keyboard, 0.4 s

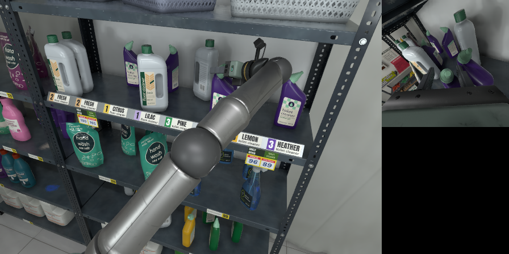R 109 282 798, -63 29 72, 77 36 53, 51. Base. Camera 1240, 2 54 84, 100 -3 0

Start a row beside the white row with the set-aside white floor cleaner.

> d1 r3 w1
